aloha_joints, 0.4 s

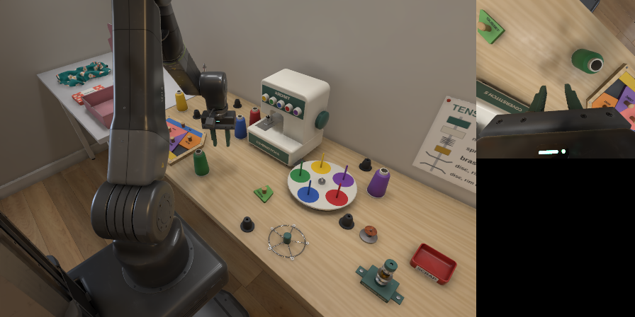R joints -39 44 96 0 40 -2, 457 237 110, 0 0 -100, -65 76 0, 36. Torso joints 478. Base. Camera -7 -390 709, 49 57 -66, 73 -68 -5
[-0.679, 0.769, 1.675, 0.000, 0.693, -0.032, 0.33, 0.478, 0.000, 0.000, 0.000]

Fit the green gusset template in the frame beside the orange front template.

[-0.497, 0.710, 1.793, -0.001, 0.637, -0.735, 0.33, 0.478, 0.000, 0.000, 0.000]
